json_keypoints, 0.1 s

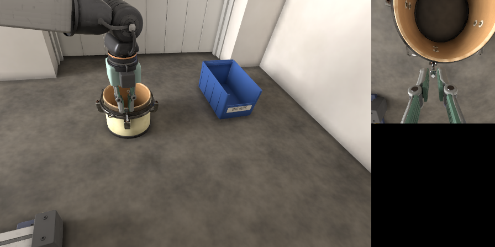R 908 338 155, 0 0 -100, 100 9 0, 13. Base. Camera 859 -141 555, 32 65 -69, 94 -32 13
{"arm": {"points": [907.9, 337.7, 275.1, 891.1, 336.0, 155.2, 924.0, 339.0, 155.1]}, "base": [0.0, 0.0, 0.000]}

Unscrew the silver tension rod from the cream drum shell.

{"arm": {"points": [906.9, 337.8, 275.2, 893.7, 346.0, 155.1, 921.4, 329.1, 155.3]}}
